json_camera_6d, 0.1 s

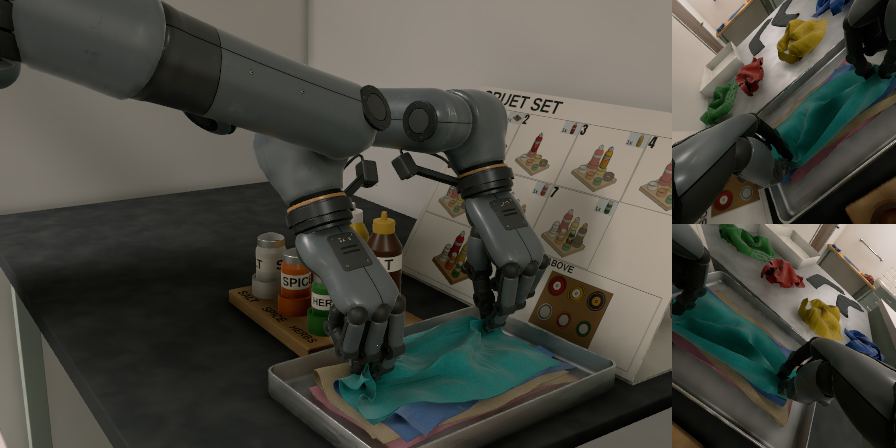R 22 135 768, -9 91 41, 60 38 -71, 0, tips 15 50 122, 25 64 124, 6 45 63, -14 43 57. L 173 103 882, -10 90 43, -52 -42 74, 0, tips 16 -46 121, 25 -58 123, 6 -45 63, -14 -43 56. Base. Camera 390, 1 -96 -28
{"right": {"position": [0.022, 0.135, 0.768], "rotation": [0.797, -0.179, 0.577, 0.597, 0.379, -0.707], "gripper": 0.000, "thumb": [0.015, 0.050, 0.122], "index": [0.025, 0.064, 0.124], "middle": [0.006, 0.045, 0.063], "ring": [-0.014, 0.043, 0.057]}, "left": {"position": [0.173, 0.103, 0.882], "rotation": [-0.846, 0.155, -0.510, -0.524, -0.415, 0.744], "gripper": 0.000, "thumb": [0.016, -0.046, 0.121], "index": [0.025, -0.058, 0.123], "middle": [0.006, -0.045, 0.063], "ring": [-0.014, -0.043, 0.056]}, "base": [0.000, 0.000, 0.000]}

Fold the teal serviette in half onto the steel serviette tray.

{"right": {"position": [0.020, 0.134, 0.771], "rotation": [0.802, -0.180, 0.569, 0.588, 0.398, -0.704], "gripper": 0.000, "thumb": [0.017, 0.042, 0.123], "index": [0.025, 0.058, 0.124], "middle": [0.006, 0.044, 0.070], "ring": [-0.014, 0.041, 0.063]}, "left": {"position": [0.172, 0.103, 0.885], "rotation": [-0.846, 0.156, -0.509, -0.522, -0.433, 0.735], "gripper": 0.000, "thumb": [0.018, -0.051, 0.120], "index": [0.024, -0.051, 0.121], "middle": [0.006, -0.045, 0.063], "ring": [-0.013, -0.043, 0.056]}, "base": [0.000, 0.000, 0.000]}
